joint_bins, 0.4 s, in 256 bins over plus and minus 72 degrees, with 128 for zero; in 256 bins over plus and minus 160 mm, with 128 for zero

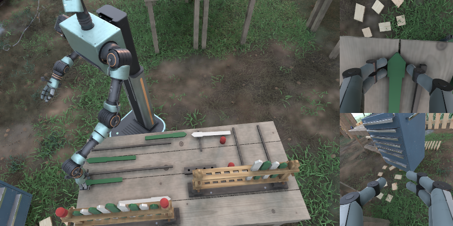R joints -40 23 137 0 -35 127, 413 -262 198, 87 8 -48, -5 -97 -25, 38, tips 0 -28 145, 12 27 146, -12 26 146. L joints 34 8 50 7 -83 40, 584 311 17, 2 -1 -100, -71 -71 0, 37, tips 0 28 146, 12 -26 147, -12 -26 146. Torso joints 752. Base. Camera 516 1029 1323, -38 -41 -82, -65 75 -8

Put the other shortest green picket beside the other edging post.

128 128 128 128 128 128 76 128 128 128 128 128 128 128 128 128 128 128 128 128 128 128 27 128 113 120 128 139 123 128 140 123 128 128 128 128
